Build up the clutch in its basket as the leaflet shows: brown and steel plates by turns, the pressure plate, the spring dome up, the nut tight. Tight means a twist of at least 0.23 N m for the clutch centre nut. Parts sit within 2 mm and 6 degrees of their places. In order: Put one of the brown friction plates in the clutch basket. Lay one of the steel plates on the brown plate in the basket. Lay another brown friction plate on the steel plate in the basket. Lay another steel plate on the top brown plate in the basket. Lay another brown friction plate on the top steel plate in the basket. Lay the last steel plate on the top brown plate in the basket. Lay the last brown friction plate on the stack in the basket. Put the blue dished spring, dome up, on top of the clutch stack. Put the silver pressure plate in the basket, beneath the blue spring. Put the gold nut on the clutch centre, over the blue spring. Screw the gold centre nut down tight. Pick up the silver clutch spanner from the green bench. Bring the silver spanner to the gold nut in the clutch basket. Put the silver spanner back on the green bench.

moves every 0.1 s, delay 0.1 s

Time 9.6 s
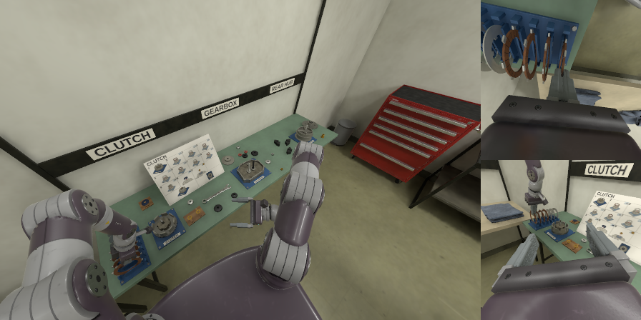C546 R493668337401511507504473596094e558596350 L380699296470592476562500422003e410582292

R498519511515498489500 L513469507507501503500
R498520512515498488497 L522469511511502505500
R499519513515497488500 L528471514513503506500
R499518514515497489500 L529474516515503507500
R499517514515497489500 L524484517516503507500
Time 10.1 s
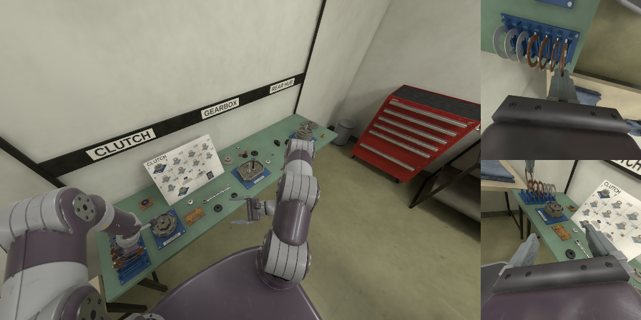C546 R491679345405529508491448585091e551595352 L390683302461592494558520421003e423567284

R499517514515496488500 L516494517517503507500
R498516515515496488500 L510502516517504507500
R498515515515496489500 L507506515517504507500
R499514515515495489500 L507506515516504507500
R499513516515495489497 L507505515516504507500e510519490
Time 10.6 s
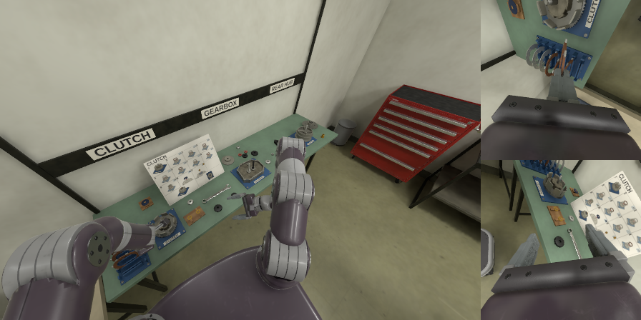C546 R491689354412547512471429565091e543593354 L398682312448582526547552429003e437574268

R499512516515495489500e491498501 L507506515517504507500e506517502
R499512517514495489500e493498502 L507507516517504507500e504517511
R498511517514494488500e492498503 L507507517517504507500e503519519
R497510517514493488500e491497503 L507508517517504507500e502524524
R497509517514493489500 L506510517517504507500
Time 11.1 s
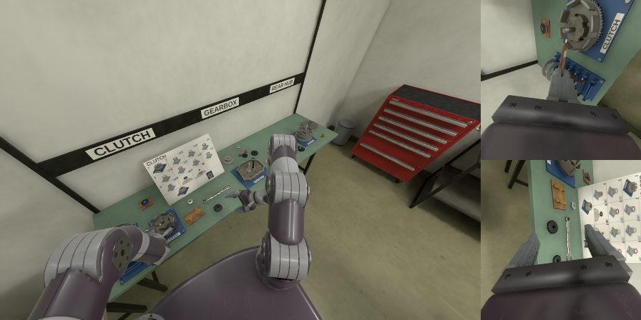C546 R490695364422560517450423540088e535591355 L401686322441562551535577446003e439583274

R497508517514493489497e491498501 L506512517517504508500e503535524
R497506517514493489500 L506511517517504508500
R496506517514493488500 L506511517517504508500
R495505518514493488500 L506511516517504508500
R495504517513492489500 L506511514516504507500
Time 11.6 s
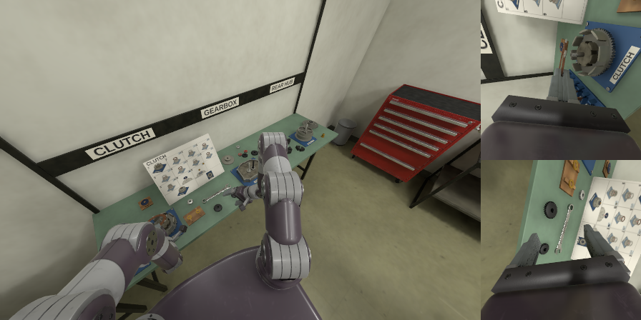C546 R488698373432570523432428515085e528589355 L404691331438538569521592468003e441599282

R494503517513492489500 L504509511512503506500
R493502516513492489497e490498499 L503506507509502504500e501525516
R492501516512491488500 L502503503505501502500
R491501516512491488500
R490499515512491488500
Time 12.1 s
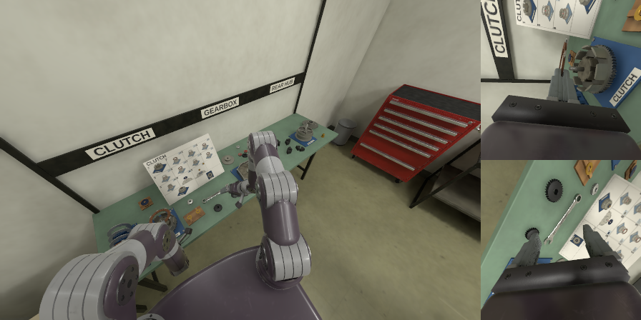C546 R484700383444577531417446485082e518587353 L406694336439521577513598484003e443614289

R489497514511491488500
R488496514511490489500
R487496513511489489496
R485495511510489488500
R483494510510489488500
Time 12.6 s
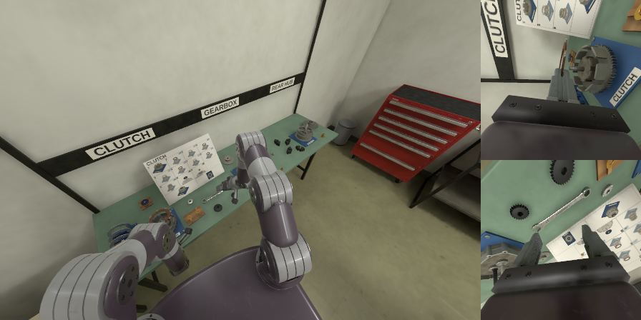C546 R478699391454581537413468462078e510586351 L406694336439521577513598484003e442614289

R481493508510489488500
R479492506509488488497
R476491504508487489500
R474490502507487489500
R472490499506487489500
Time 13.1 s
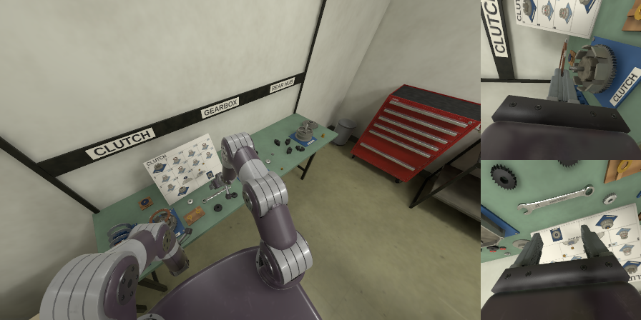C546 R466695395464584541420495440075e500584346 L406694336439521577513598484003e443614289

R470489495506485489497
R468488491505484490500
R466487488504484491500
R465488484503484492500
R464488481502484493500
